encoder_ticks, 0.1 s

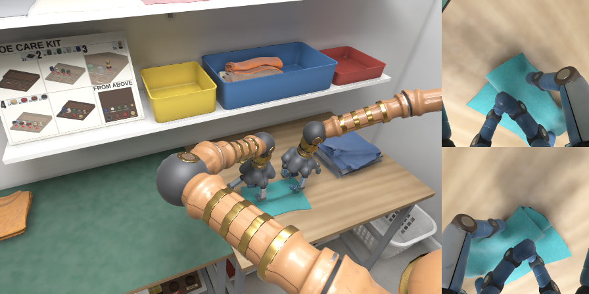R joints 23 94 -117 90 83 -55 -108, 762 -45 66, 20 7 -98, -98 2 -20, 50, tips 0 -37 179, 139 0 161, 0 32 179, 22 0 137. L joints 31 91 -113 92 81 -58 -117, 767 113 65, 20 -7 -98, 98 -2 20, 50, tips 0 38 179, 140 0 161, 0 -32 179, 23 0 138. Torso joints 341. Base. Camera 85 512 920, 72 -27 -64, -35 -94 1
2311,3113,719,3072,2993,1420,815,50,0,-37,179,139,0,161,0,32,179,22,0,137,2406,3080,760,3093,2964,1392,715,50,0,38,179,140,0,161,0,-32,179,23,0,138,341,0,0,2048

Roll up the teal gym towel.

2309,3114,741,3046,3050,1389,764,50,0,-37,179,140,0,160,0,32,180,22,0,138,2396,3087,775,3066,3022,1362,673,51,0,37,180,140,0,161,0,-33,179,23,0,138,343,0,0,2048
